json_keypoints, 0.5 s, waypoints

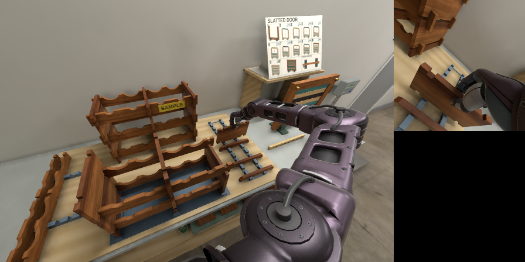R 409 -584 933, 1 0 -100, 94 -35 1, 7, tips 13 29 104, 20 48 106, 5 48 105, -8 34 48, -18 35 43. Base. Head -42 42. Camera 113 -60 1419, 55 -49 -67, -66 -75 0
{"arm": {"points": [408.6, -584.1, 1053.3, 397.0, -579.8, 933.2, 421.9, -589.0, 933.4], "thumb": [12.6, 29.0, 104.4], "index": [19.7, 48.0, 105.7], "middle": [5.5, 48.3, 105.2], "ring": [-8.0, 34.2, 48.3], "little": [-18.2, 34.7, 43.2]}, "base": [0.0, 0.0, 0.000], "head": [-0.727, 0.734]}

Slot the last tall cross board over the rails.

{"arm": {"points": [386.0, -575.7, 1157.4, 377.3, -574.2, 1037.4, 396.9, -577.9, 1037.5], "thumb": [15.6, 52.3, 94.6], "index": [17.3, 35.3, 100.7], "middle": [4.6, 37.7, 100.1], "ring": [-9.0, 35.3, 47.3], "little": [-18.0, 34.9, 42.7]}, "base": [0.0, -0.1, 0.000]}
